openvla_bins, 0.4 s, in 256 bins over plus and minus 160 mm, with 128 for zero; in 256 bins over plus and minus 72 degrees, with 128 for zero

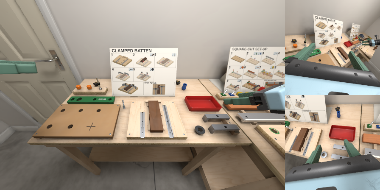R 341 13 346, -26 11 96, 93 -24 28, 72. L -310 -78 262, 69 -19 70, 72 27 -63, 110. Base. Head 0 40. Camera 420, 0 -77 -64

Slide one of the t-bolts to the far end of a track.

128 128 128 128 128 128 167 167 125 169 121 129 133 255 128 128 128 128 128
